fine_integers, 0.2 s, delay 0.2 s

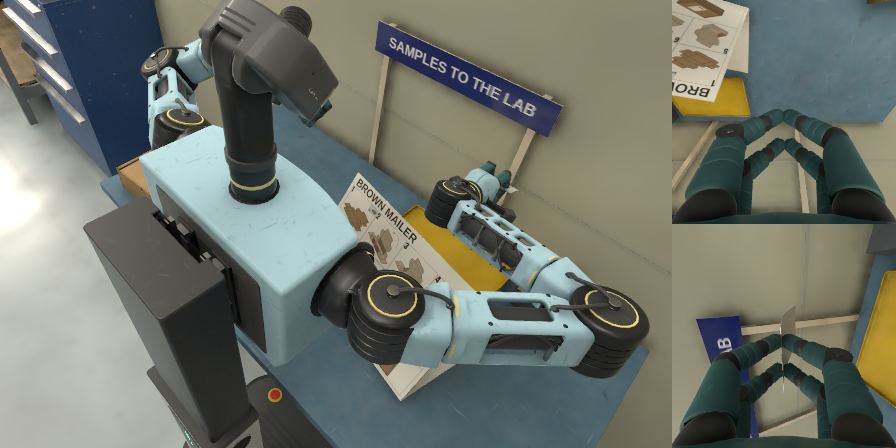R 562 -148 336, 94 0 -34, -34 0 -94, 0, tips 18 -8 129, 19 5 128, -19 5 128, -19 -7 129. L 405 253 364, 27 0 -96, 0 100 0, 0, tips 19 6 130, 19 -7 131, -19 -6 130, -19 8 130. Base. Camera -204 -383 956, 51 45 -73, 71 -70 6
56180,-14826,33584,-14625,14602,-10240,0,1841,-836,12853,1857,463,12803,-1857,526,12840,-1857,-657,12898,40489,25340,36425,36,28645,39,0,1859,579,13032,1857,-724,13053,-1857,-557,13027,-1857,754,13040,0,0,0

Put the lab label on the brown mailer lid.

56078,-14803,33636,-14626,14595,-10259,0,1841,-518,12730,1857,2,12592,-1857,-293,12430,-1857,528,12301,40389,25365,36461,38,28637,47,0,1859,449,12994,1857,-439,12906,-1857,-238,12880,-1857,425,12898,-4230,8670,146
